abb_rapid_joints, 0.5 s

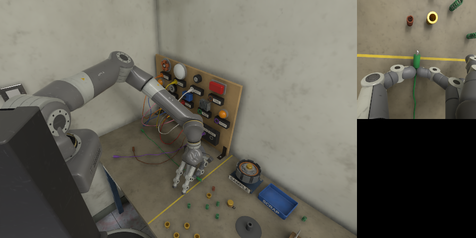R joints 16 86 -55 102 -86 -54 -45, 236 -458 20, -24 -6 -97, -62 78 10, 0, tips 0 -13 157, 30 111 168, 0 10 160, -30 112 167. Torso joints 926. Base. Camera -367 -329 798, 82 -6 -58, -7 -100 0
MoveAbsJ [16.3,86.4,-55.3,102.4,-85.7,-54.2,-44.7], vmax, fine, tool0;
g_MoveTo 0.0;
Set_thumb [0.0,-13.4,157.5];
Set_index [30.3,110.9,167.6];
Set_middle [0.0,9.9,160.0];
Set_ring [-30.3,111.6,167.2];
Set_torso [926.5];
Set_base [0.0,0.0,0.0];

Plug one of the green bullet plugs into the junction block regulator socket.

MoveAbsJ [13.0,74.3,-61.9,114.2,-91.4,-61.1,-48.1], vmax, fine, tool0;
Set_thumb [0.0,-8.4,154.5];
Set_index [30.3,97.9,174.9];
Set_middle [0.0,2.9,156.1];
Set_ring [-30.3,98.1,175.2];
Set_base [0.1,0.0,0.0];
